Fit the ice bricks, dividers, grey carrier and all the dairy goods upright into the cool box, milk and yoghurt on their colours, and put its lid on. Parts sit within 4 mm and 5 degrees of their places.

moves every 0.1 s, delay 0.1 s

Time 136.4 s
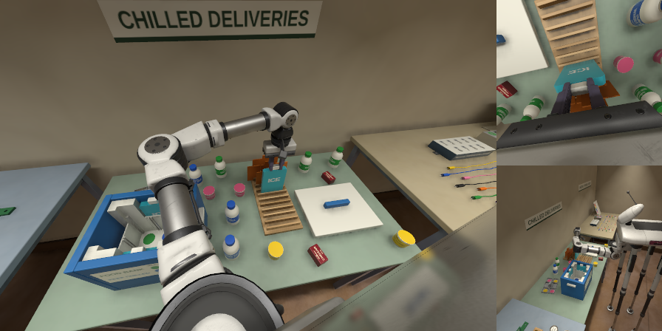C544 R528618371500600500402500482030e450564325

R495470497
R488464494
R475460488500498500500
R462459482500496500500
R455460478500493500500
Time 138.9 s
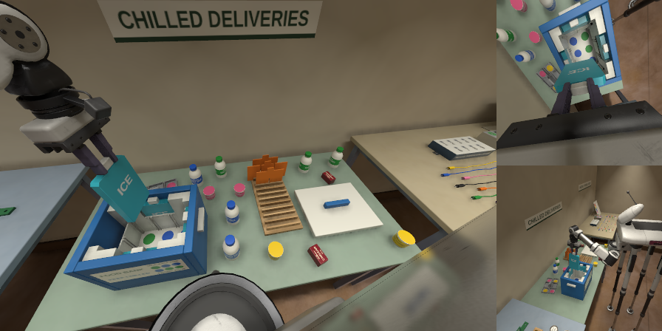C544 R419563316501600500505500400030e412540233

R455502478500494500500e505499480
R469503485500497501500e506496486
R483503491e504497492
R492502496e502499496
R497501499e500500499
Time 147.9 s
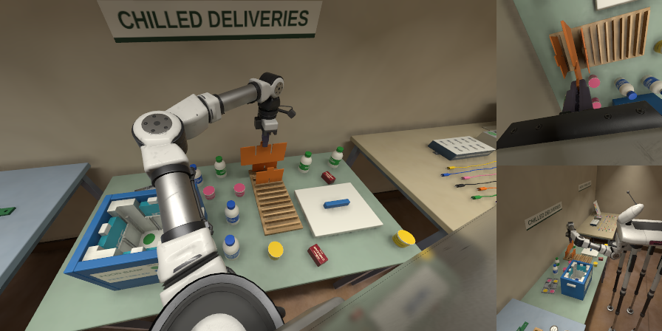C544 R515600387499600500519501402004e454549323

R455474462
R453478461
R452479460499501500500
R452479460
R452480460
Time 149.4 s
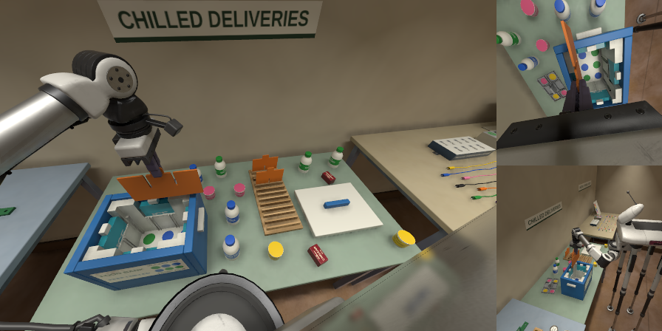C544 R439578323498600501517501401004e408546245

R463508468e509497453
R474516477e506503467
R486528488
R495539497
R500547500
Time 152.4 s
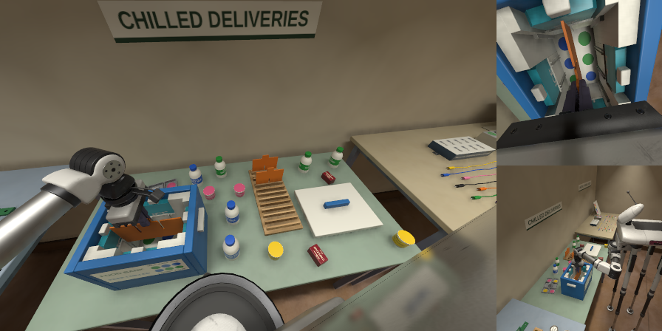C544 R424616310498600500517501401004e408563221

R501535500
R500527500500500500500
R500517500
R500509500
R500504499500500500513
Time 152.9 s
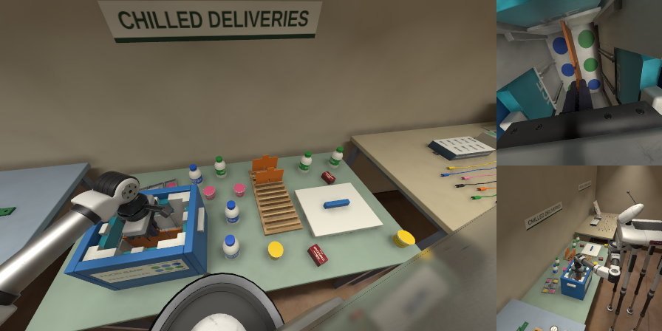C544 R425632310498600501516501401004e407571221

R500500500
hold
hold
hold
hold
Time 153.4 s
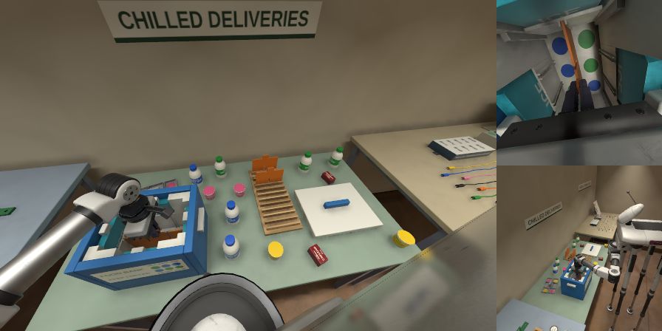C544 R425633310498600501516501401013e407572221

hold
hold
hold
hold
hold
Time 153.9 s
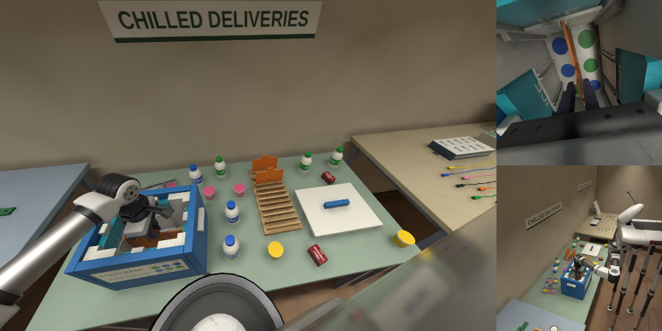C544 R425633310498600501516501401017e407571221

R500490500
R500479500
R500464500
R500453500
R500451500
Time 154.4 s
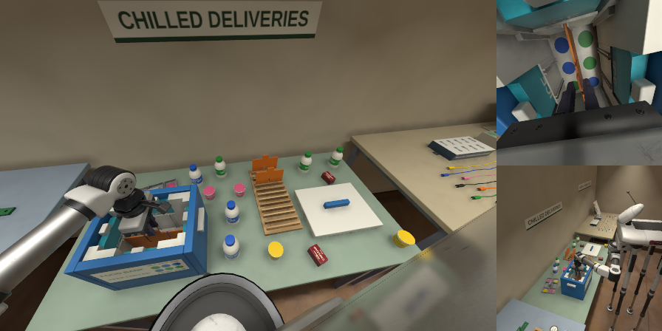C544 R425624310498600501516501401017e407567221

R501456501500500500508
R509467507
R518479514
R532490523
R543496531
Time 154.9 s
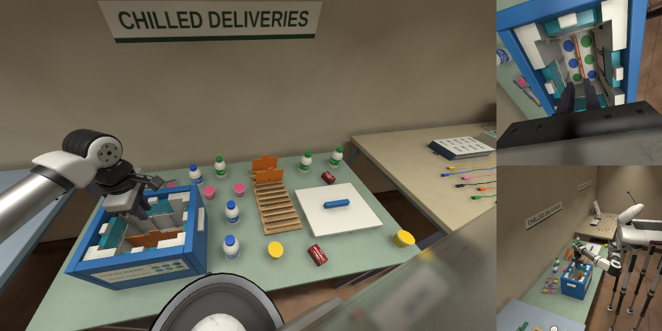C544 R428604313498600501516501401024e408556225

R549500536
R551502538
R552504538500499500500
R552506537
R551508537
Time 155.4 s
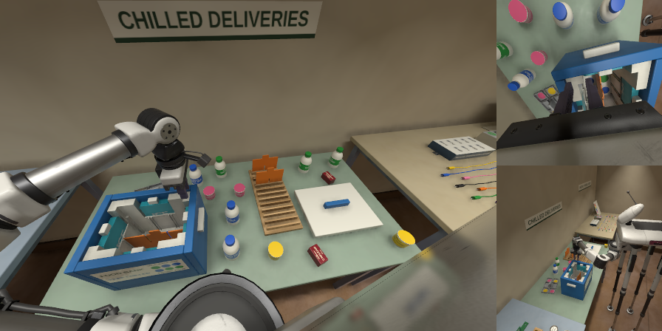C544 R454604332498600500517500401025e408549254

R551511537501500499500
R551513537501499499500
R550515537
R550516537
R550517537
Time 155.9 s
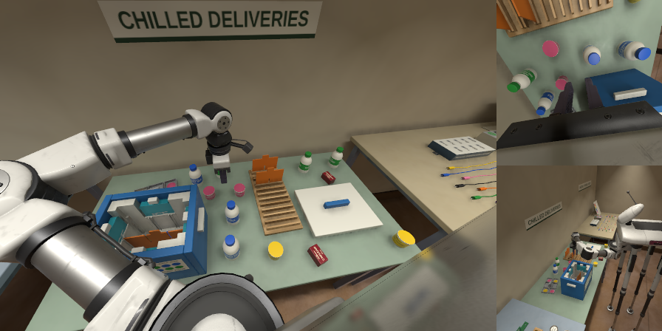C544 R481610351499600500518500402025e418548287

R550516537
R550516537500499499500
R550517537
R549517536
R544517533
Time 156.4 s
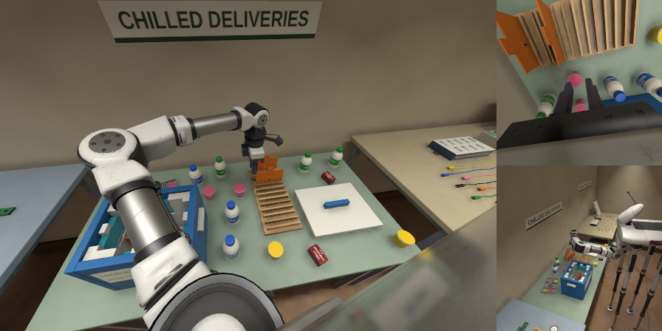C544 R508618371500600499519499402025e438553314

R538517529
R525515520
R513512511
R504506505
R501503503
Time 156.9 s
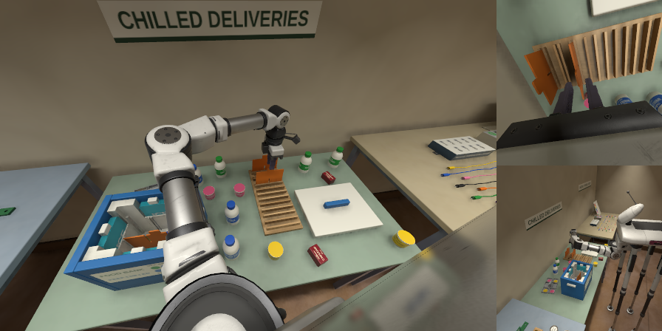C544 R525626383500600499519499402025e455559327

hold
R500501500
hold
hold
hold
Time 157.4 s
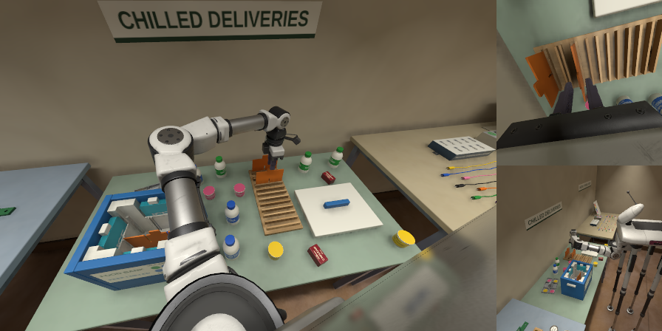C544 R526627384500600500519500402025e455560327

R500506500
R500513499500501500500
R500515499
R500512499500500500476
R500507500
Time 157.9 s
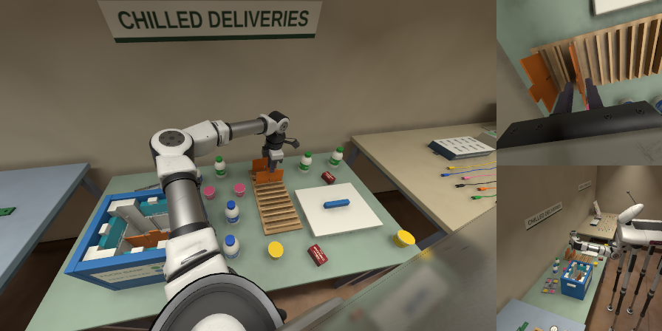C544 R526632383500600500518500402025e455562327

R500504500
hold
R500500500
hold
hold
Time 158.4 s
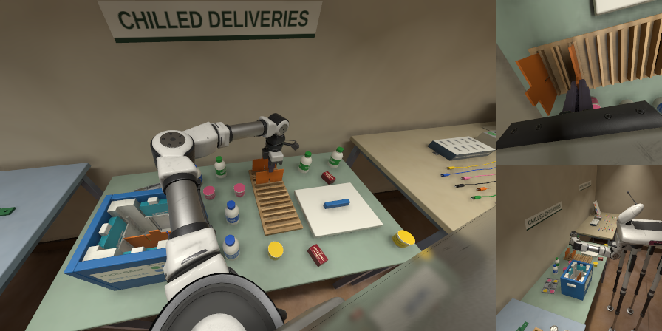C544 R526633383500600500519500402003e455563328

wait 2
R500490500
R499479499
R494469496
R487464490500499500500
R475462481500496500500
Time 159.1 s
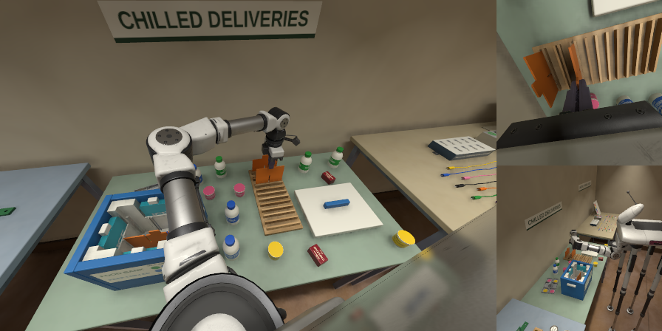C544 R525626383500600500519500402003e454559326

R464462472500493500500
R457463468500487500500
R455464466499481500500e459488463
R455465465499476500500e461492461
R455466465499473500500e464489457
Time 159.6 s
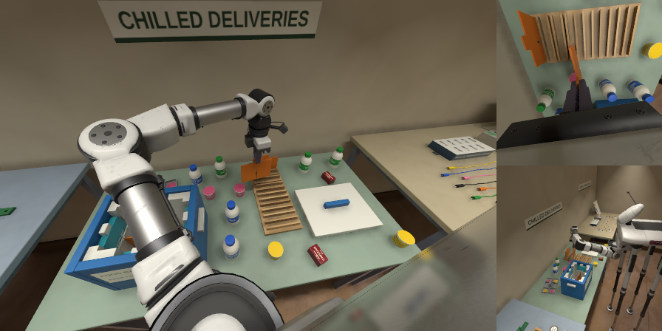C544 R506606369500600501536501407003e436548311

R454465465499472500500e467494457
R454464465499471500500e470495455
R454465466499471500500
R456466467500471500500
R462472470500475500500
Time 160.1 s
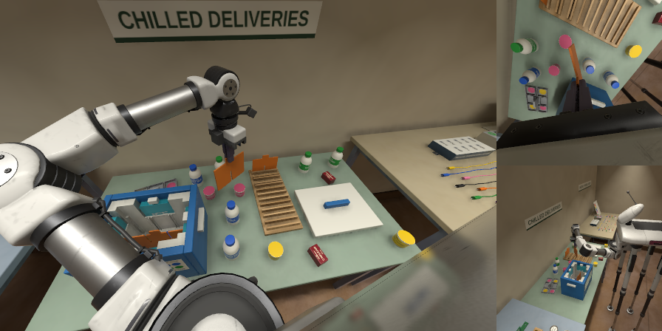C544 R483588350501600500577500436003e419543286

R465479473499478500500
R463488472499476500500
R458494468500473500500
R452496463500471500500
R449497461499471500500
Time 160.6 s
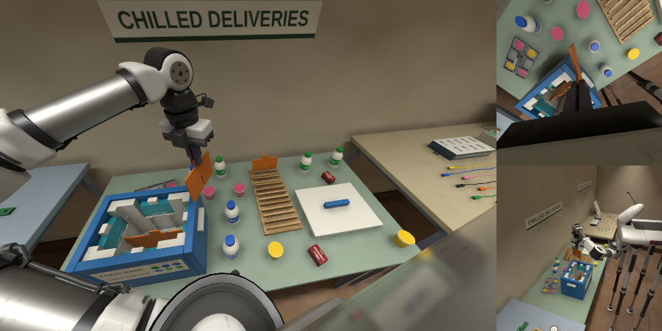C544 R462578334501600501597499477003e413538259

R449499460499476500500
R451501462500483500500
R460506469500490501500
R471514478499495501500e503507469
R484526489e500509481
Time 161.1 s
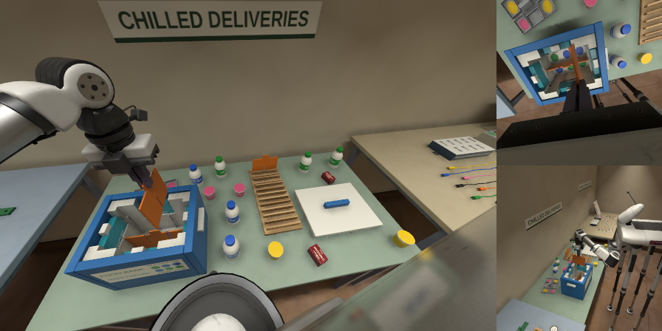C544 R437578315501600501599499515003e412543230

R494538496e496515491
R500547499
R501549500
R501538500
R500523500
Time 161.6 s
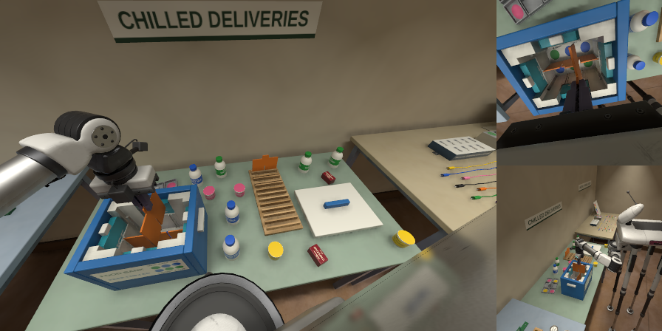C544 R432599312500600500599500517003e410551224

R500510500
R500504500
R500501500
hold
hold
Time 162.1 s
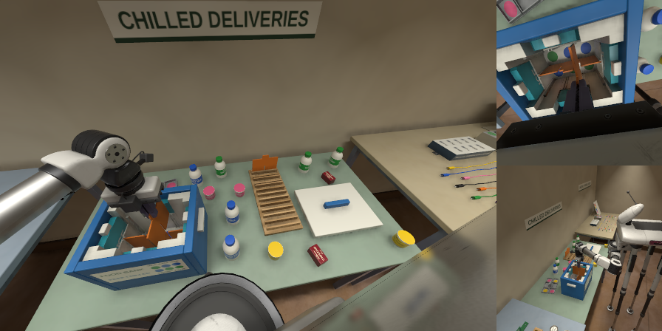C544 R432605312500600500599500517003e409554224

R500501500
R500503501
R500505501
R500505500
R500505500
R500505500
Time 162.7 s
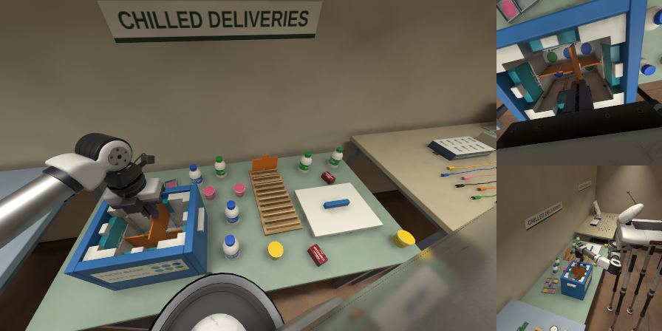C544 R432607312500600500599500517003e409554224

R500504500
hold
hold
hold
R500508500
R500518500
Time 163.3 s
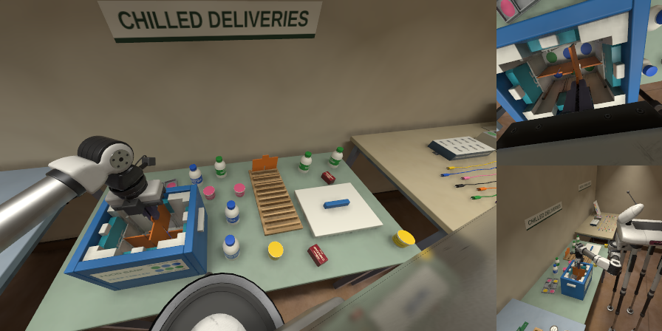C544 R432609312500600500599500517003e409555224

R500528500
R501534500
R501537500
R500535500
R500527500
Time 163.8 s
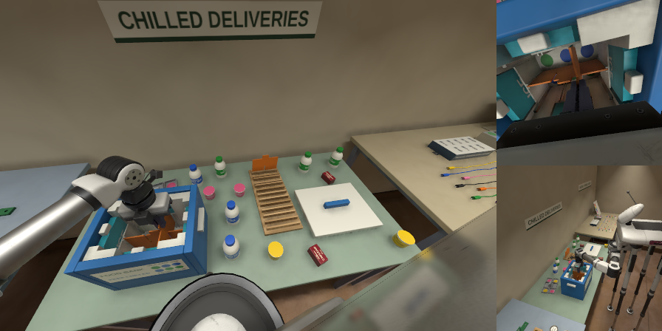C544 R432623312500600500599500517003e407562225

R500517500
R500509500
R500504500500500500510
hold
R500499500
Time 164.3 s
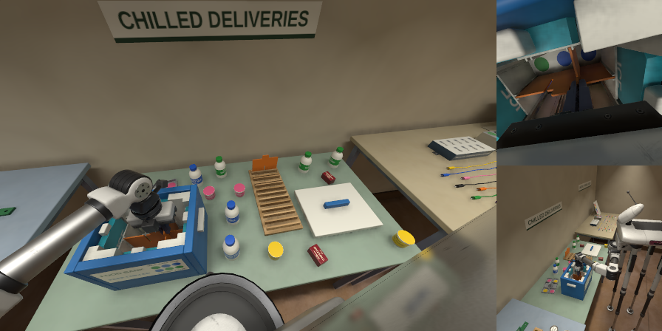C544 R432632312500600500599500517003e406566225

hold
hold
hold
hold
hold
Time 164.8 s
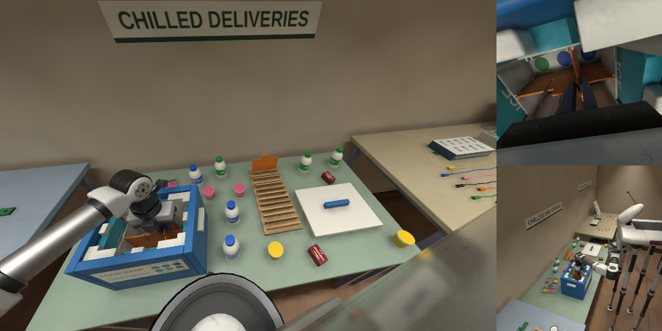C544 R432632312500600500599500517013e406565225

hold
R500491500
R500479500
R499463500
R499452500
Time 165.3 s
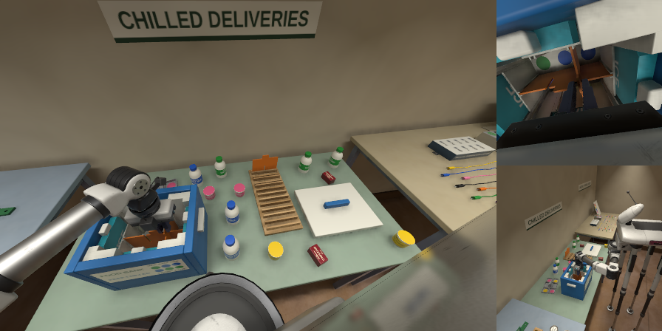C544 R432628312500600500599500517013e407563225

R500452500
R503458502499500500511
R510470511499501500500
R519481521500502500500
R530491533500506500500
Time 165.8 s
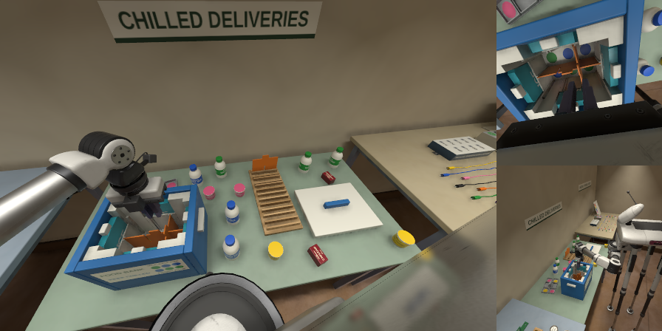C544 R434606314500600500599500516013e409552227

R539497542500511500500
R544501546500518500500
R545503547500523500500
R545505547500527499500e507507568
R545506547501529499500e512511567
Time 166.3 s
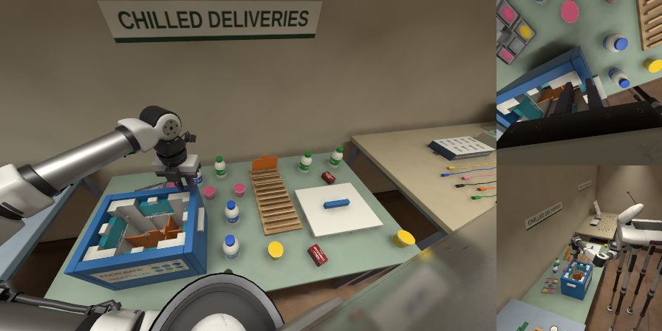C544 R454604335500600499600500491024e408548257

R545509547501529500500
R544512546501529500500
R544514546500529500500
R543515546500530500500
R543516546500530500500
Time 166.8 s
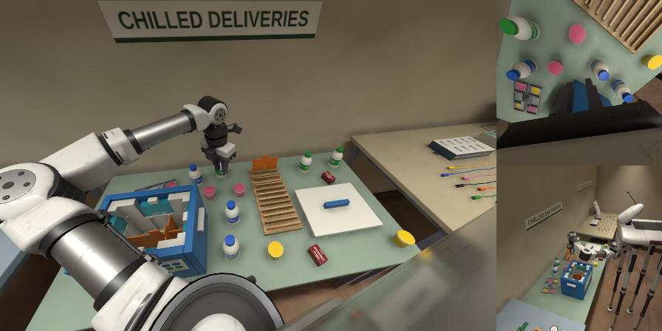C544 R478609359500600499581500442024e418554292

R543517546501529499500
R543516546501528499500
R543516546501528500500
R543516546501524500500
R542517545500519500500
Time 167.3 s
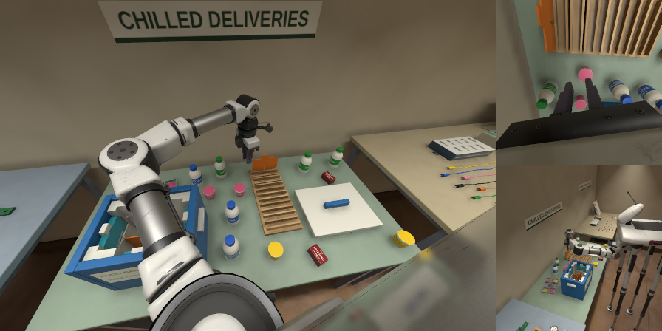C544 R501617384500600499541500409024e440561318

R538517542500513500500
R533517536501508500500
R522514525501504500500
R511511514
R503507507
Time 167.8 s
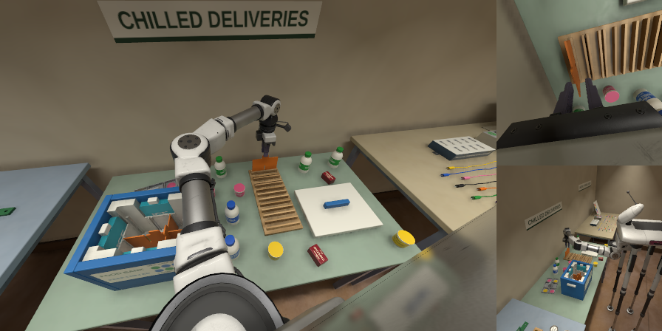C544 R520625403500600499519499402024e465568332

R501503504
hold
hold
hold
R500507500
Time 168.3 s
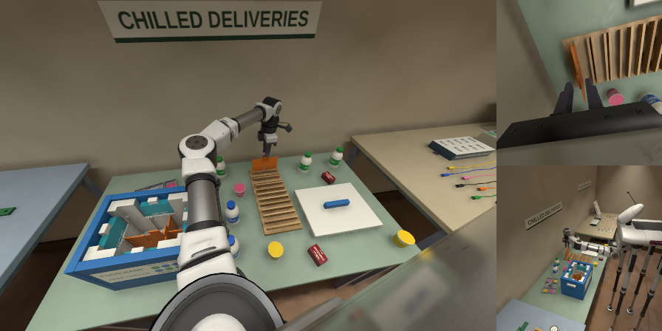C544 R522627405500600500519500402024e467569333

R501513501501501500500
R501515501
R500513500500500500476
R500508500
R500503500
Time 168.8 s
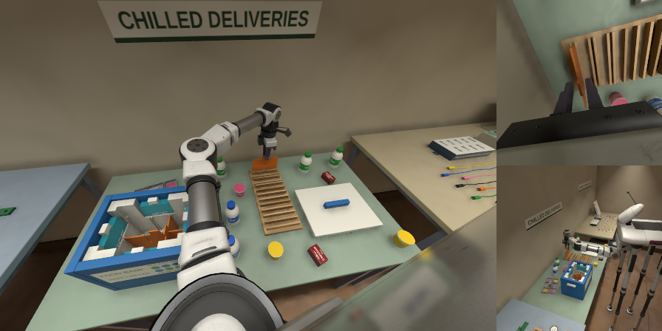C544 R522633405500600500519500402024e467572333

hold
hold
hold
hold
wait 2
R500490500
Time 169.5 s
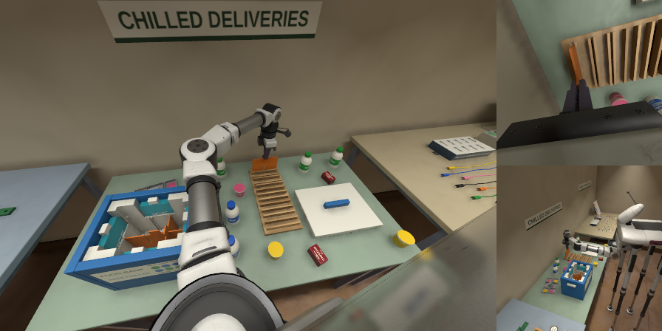C544 R522633406500600500519500402003e467572333

R499479499
R494469495
R487464488
R475461478500497500500
R465461469500494499500
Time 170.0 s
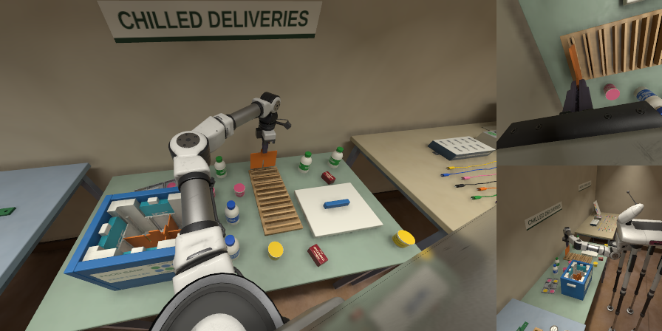C544 R518620402500600501519501402003e463566331

R458463464499490499500
R457464462499487500500
R457465461499482500500
R457465461499479500500
R456464460499477500500e464481460
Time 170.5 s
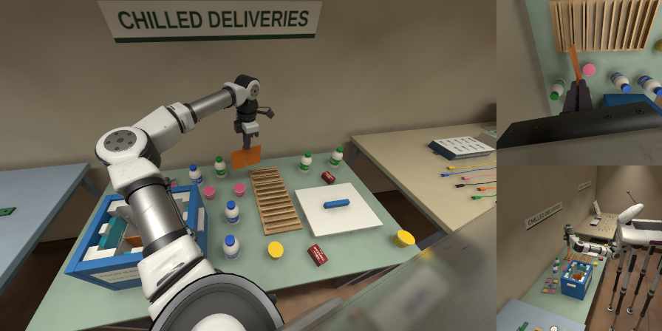C544 R496600382500600501542501409003e440554316

R457464460499476500500
R456465461499475500500
R456467460499475500500
R454473458499474500500
R452480457500473500500
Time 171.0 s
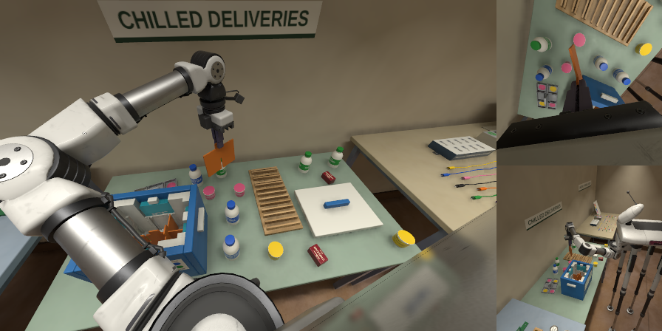C544 R473582361500600500576500436003e423543292

R450488456500472500500
R450493454499472500500
R449497454499472500500
R449498454500472500500
R449498454500474500500
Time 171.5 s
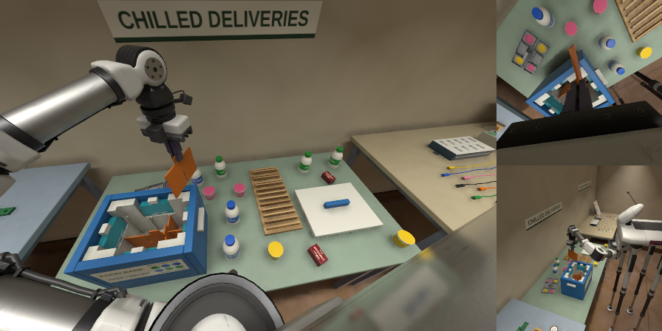C544 R447578338500600500598500481003e412539260

R450498454499477499500
R451499455499482499500
R453501457500487500500
R461506464500492501500
R472514474
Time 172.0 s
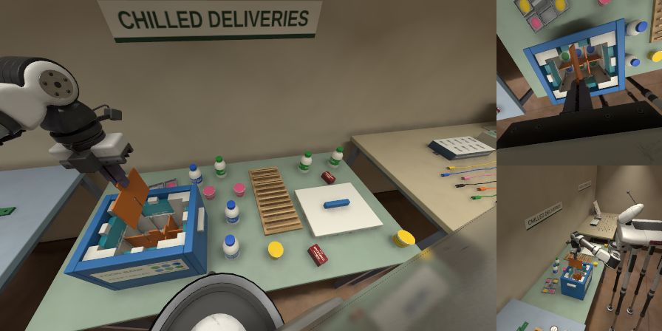C544 R422578314501600501599499515003e412543229

R484527486499499500500
R494538495
R499547499
R500549500
R501538501
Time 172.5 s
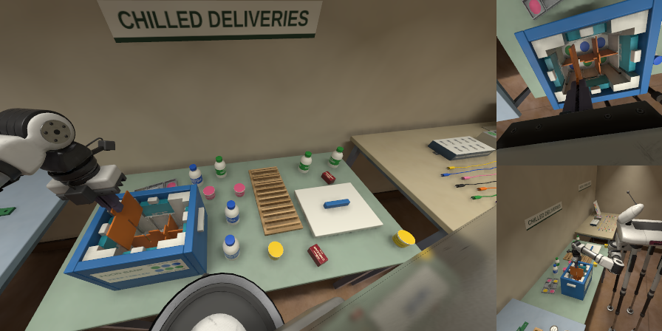C544 R416596309501600499599499517003e411552220

R501524501
R501512500
R500505500
hold
hold
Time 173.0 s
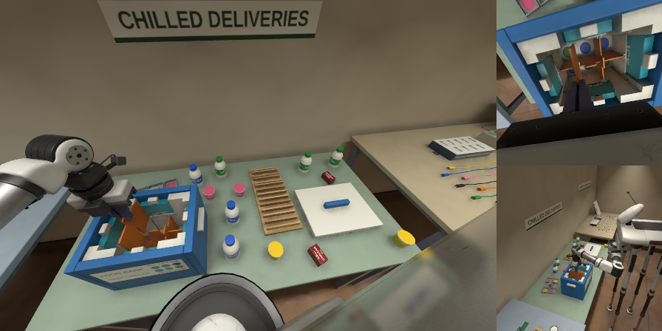C544 R416605309501600500599499517003e409558219

hold
R500500500
R500502501
R500504502500500501500
R500505501
R500505500
R499505500
